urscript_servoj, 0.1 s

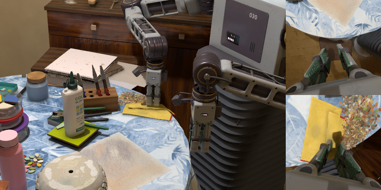R joints 63 57 -79 131 71 -91 115, 389 -162 793, -1 -1 -100, -68 -73 1, 22. L joints 73 56 -62 101 82 -105 6, 570 304 941, 0 1 -100, -58 -81 0, 30. Torso joints 255. Camera 1283 1019 1659, -50 -71 -50, -82 56 3
servoj([1.0971, 0.9876, -1.3846, 2.2810, 1.2419, -1.5849, 2.0141]) # right
rq_move(206) # right
servoj([1.2691, 0.9820, -1.0890, 1.7584, 1.4395, -1.8301, 0.0980]) # left
rq_move(186) # left
set_torso([0.255])

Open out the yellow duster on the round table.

servoj([1.0927, 0.9893, -1.3870, 2.2816, 1.2349, -1.5802, 2.0137]) # right
